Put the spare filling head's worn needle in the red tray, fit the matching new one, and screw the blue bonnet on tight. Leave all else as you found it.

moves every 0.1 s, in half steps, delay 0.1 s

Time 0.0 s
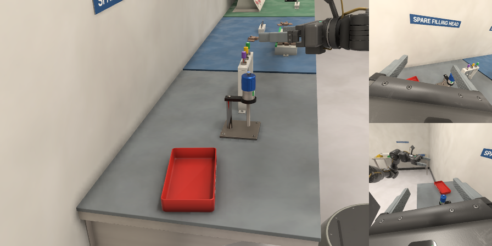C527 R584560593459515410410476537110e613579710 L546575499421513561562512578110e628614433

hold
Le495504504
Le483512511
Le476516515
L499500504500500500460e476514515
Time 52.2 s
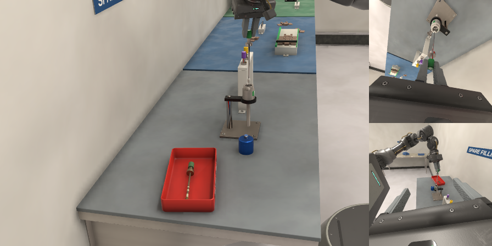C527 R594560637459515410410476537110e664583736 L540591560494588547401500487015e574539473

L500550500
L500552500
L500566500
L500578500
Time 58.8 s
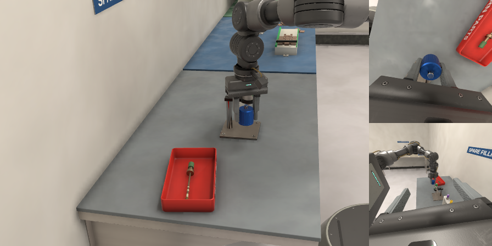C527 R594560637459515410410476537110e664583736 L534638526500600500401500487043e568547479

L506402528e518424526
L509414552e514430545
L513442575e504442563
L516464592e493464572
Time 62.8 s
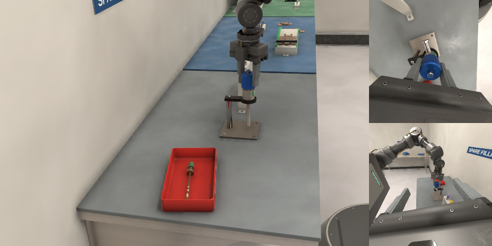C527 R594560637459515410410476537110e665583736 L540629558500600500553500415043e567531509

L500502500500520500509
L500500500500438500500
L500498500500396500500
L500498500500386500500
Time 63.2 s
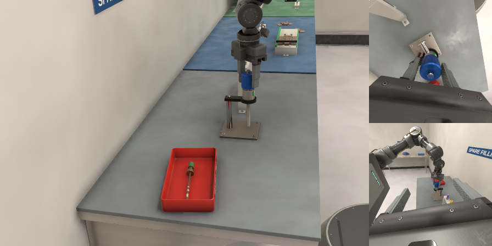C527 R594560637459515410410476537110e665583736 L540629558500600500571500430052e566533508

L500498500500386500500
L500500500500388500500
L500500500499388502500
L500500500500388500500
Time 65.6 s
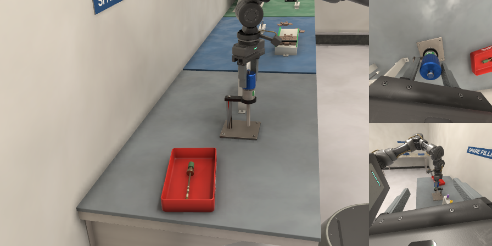C527 R594560637459515410410476537110e664583736 L540629558500600500453500412052e563540505

L500500500500480500460
L500500500500562500460e504488501
L500500500500606500460
L500500500500612500490
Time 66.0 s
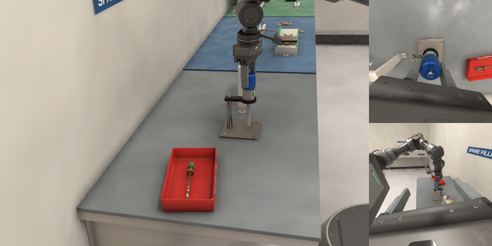C527 R594560637459515410410476537110e664583736 L540629558500600500442500419044e563540505

L500500500500612500490e508480505
L500500500500614500490
L500500500500612500500
L500500500500612500500e508480510
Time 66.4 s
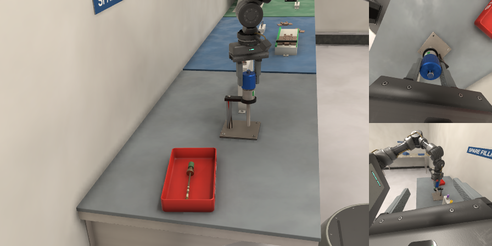C527 R594560637459515410410476537110e664583736 L540629558500600500400500499044e565536506

L500500500500612500500
L500500500500614500500e502494504
L500500500500612500500
L498500499500612500500e498502499
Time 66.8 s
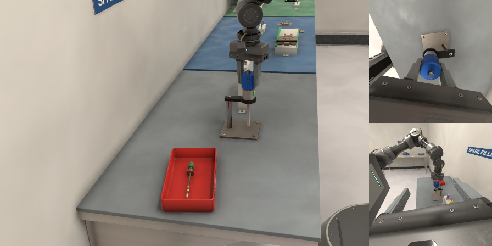C527 R594560637459515410410476537110e664583736 L540629558500600500432500574044e566533508

L498500499500612500500
L498500499499612502500
L498500499499612502500e499502497
L499500502500614500500
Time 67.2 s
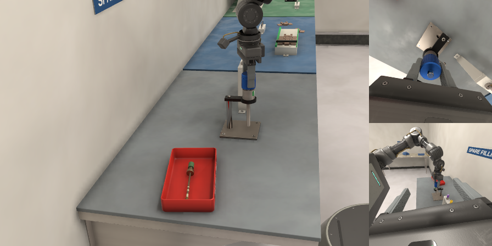C527 R594560637459515410410476537110e664583736 L540630558500600500508500600044e566533508

L499500502500614500500e498504499
L499500502500612500500
L499500502500612500500
L499500502500612500500e498504499
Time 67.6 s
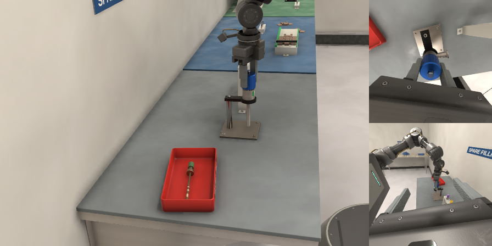C527 R594560637459515410410476537110e664583736 L540630558500600500579500561044e567532508

L499500502500614500500
L499500502500614500500e498504499
L499500502500614500500
L499500502500612500500e500500500
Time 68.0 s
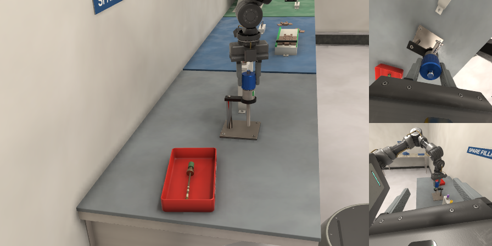C527 R594560637459515410410476537110e664583736 L540630558500600500600500492044e566533508

L499500502500612500500e498506496
L499500502500614500500
L499500502502612501500
L499500502502604501500
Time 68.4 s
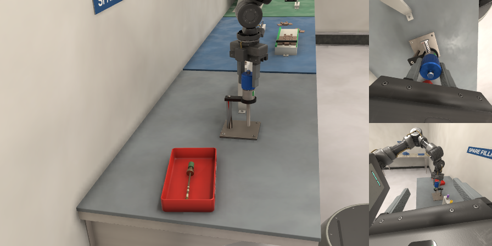C527 R594560637459515410410476537110e664583736 L540630558500600500553500415044e566533508

L500500500500566500500
L500500500500526500500
hold
hold
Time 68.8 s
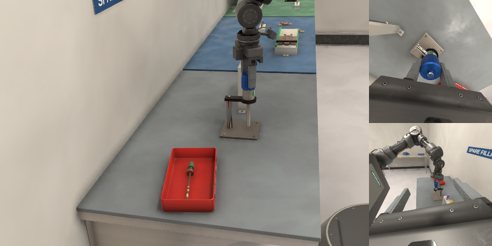C527 R594560637459515410410476537110e664583736 L540630558500600500525500403044e567531509

L500500500502452501510
L500500500502406501509
L500500500500390500500
L500500500500388500500
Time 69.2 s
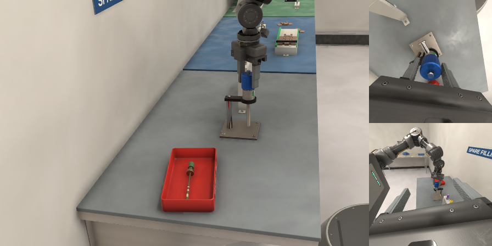C527 R594560637459515410410476537110e664583736 L540630558500600500564500423053e566533508

L502500501500386500500e494514491
L500500500500386500500
L500500500500388500500
L500500500500388500500
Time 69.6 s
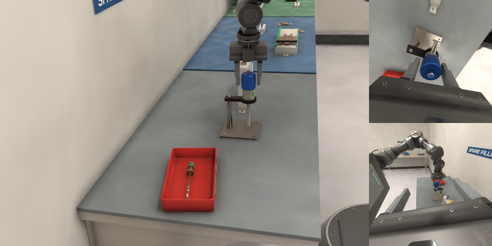C527 R594560637459515410410476537110e665583736 L540630558500600500600500506053e564538506

L500500500500388500500
L500500500500388500500e496512495
L500500500500388500500e501500498
L502498501500388500500e502496501
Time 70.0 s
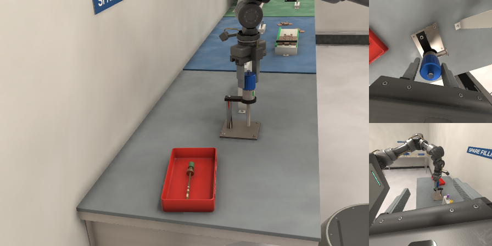C527 R594560637459515410410476537110e664583736 L540630558500600500570500571053e563541505

L503498499500388500500
L500500500500388500500e499500497
L499502497500388500500e502496501
L500500500500388500500
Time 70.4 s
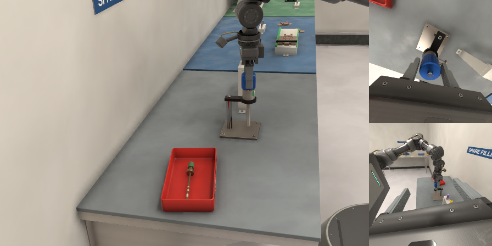C527 R594560637459515410410476537110e664583736 L540630558500600500495500600053e563541504

L502498501500388500500e501498503
L500500500500388500500e502494501
L500500500500386500500
L500500500500386500500e500500500
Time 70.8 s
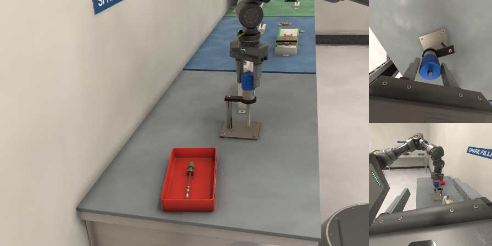C527 R594560637459515410410476537110e664583736 L540630558500600500423500564053e563540505

L499500497500388500500e502496501
L501500498500388500500e500500500
L502500501500388500500e502496501
L500500500500388500500
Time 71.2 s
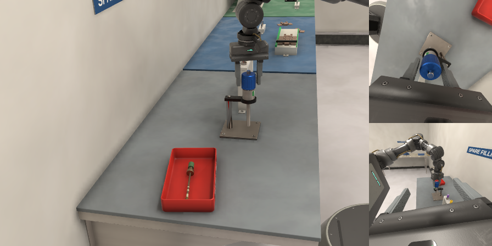C527 R594560637459515410410476537110e664583736 L540630558500600500401500485053e563541504

L500498500501388498500e498504499
L500500500501388498500e501496498
L498500499500386500500
L500500500500402500460e498508496
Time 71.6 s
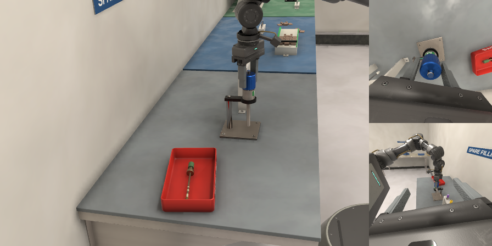C527 R594560637459515410410476537110e664583736 L540630558500600500444500417053e563541505

L501500498500478500460
L500500500500564500460
L500500500500604500460e506482506
L500500500500612500490
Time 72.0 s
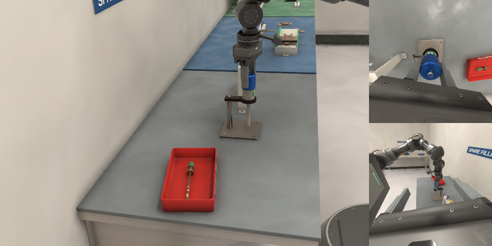C527 R594560637459515410410476537110e664583736 L540630558500600500442500419044e563541505

L500500500500614500490
L500500500500612500490e507480507
L500500500500614500500
L500500500500614500500
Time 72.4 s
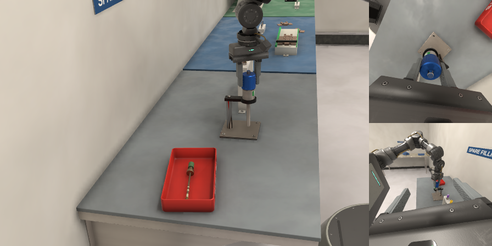C527 R594560637459515410410476537110e665583736 L540630558500600500401500488043e565537506

L500500500500614500500e509480508
L500500500500612500500e507488504
L500500500500614500500
L498500499500614500500e500498500
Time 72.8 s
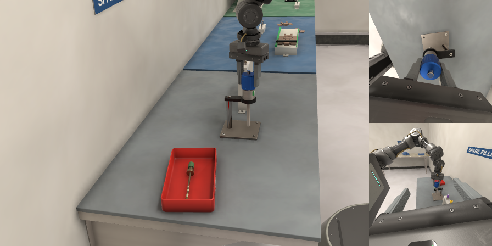C527 R594560637459515410410476537110e664583736 L540630558500600500425500566043e566534508

L498500499500612500500e497506498
L498500499500612500500
L497500501500612500500e500500500
L497500501500612500500
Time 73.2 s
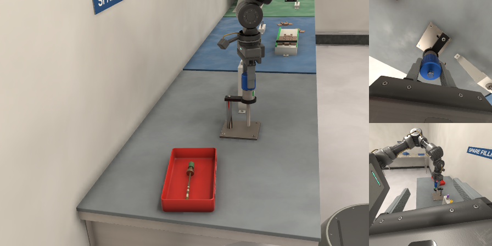C527 R594560637459515410410476537110e664583736 L540630558500600500499500600043e566534508

L499500502500612500500e502498501
L499500502500612500500e499504494
L499500502500612500500
L499500502500612500500e500498500
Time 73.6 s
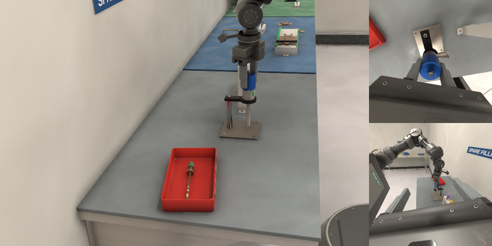C527 R594560637459515410410476537110e664583736 L540630558500600500579500561043e566534508

L499500502500614500500
L499500502500612500500e500500500
L499500502500612500500e498506496
L499500502500612500500
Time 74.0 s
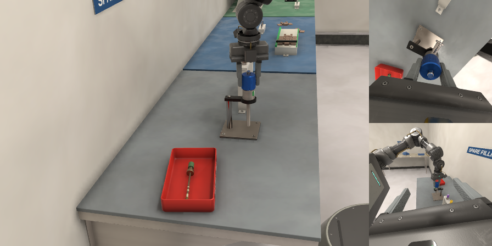C527 R594560637459515410410476537110e664583736 L540630558500600500598500482043e566534508

L499500502500612500500e500500500
L499500502500612500500
L499500502500612500500
L502500501500606500500
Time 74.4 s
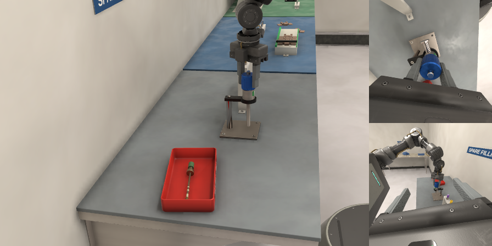C527 R594560637459515410410476537110e664583736 L540630558500600500553500415043e566533508

L502500501500568500500
L502500501500526500500
hold
hold
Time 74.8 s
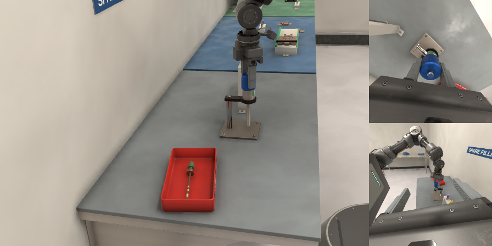C527 R594560637459515410410476537110e664583736 L540630558500600500525500403043e567531509

L500500500500454500510
L500500500500406500509
L500500500500388500500
L500500500500388500500
